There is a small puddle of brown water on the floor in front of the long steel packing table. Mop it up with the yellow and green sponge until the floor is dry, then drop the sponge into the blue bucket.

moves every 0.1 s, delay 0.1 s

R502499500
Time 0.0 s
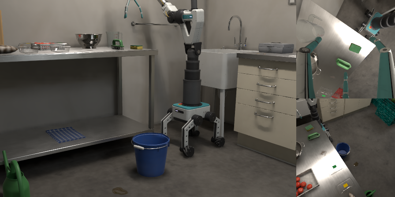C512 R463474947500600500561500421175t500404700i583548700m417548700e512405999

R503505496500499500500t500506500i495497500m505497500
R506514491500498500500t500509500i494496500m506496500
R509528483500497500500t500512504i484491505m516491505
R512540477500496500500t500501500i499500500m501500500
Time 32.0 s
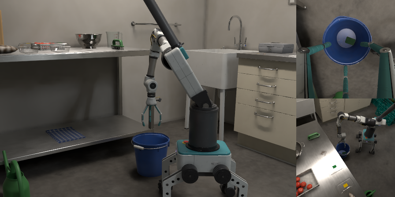C512 R508669804500600500510500401112t500438699i554531699m446531699e522508815

hold
hold
R501499498
hold
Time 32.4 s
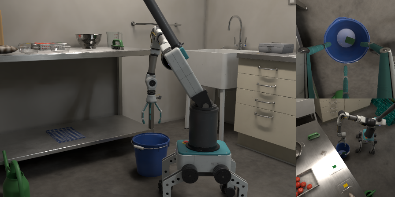C512 R508667804500600499510499401112t500438699i554531699m446531699e523506814

hold
hold
hold
hold
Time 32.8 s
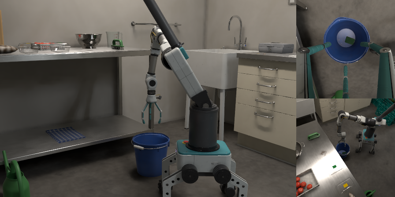C512 R508667803500600499510499401112t500438699i554531699m446531699e523506814

hold
hold
hold
hold
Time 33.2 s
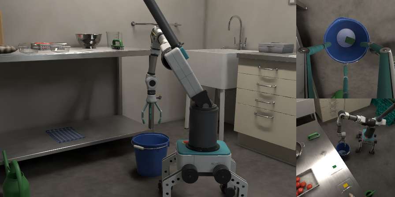C512 R508667803500600499510499401112t500438699i554531699m446531699e523506814

hold
hold
hold
hold
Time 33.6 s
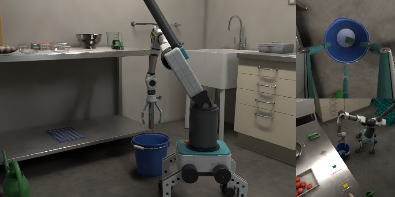C512 R508667803500600499510499401112t500438699i554531699m446531699e523506814

done
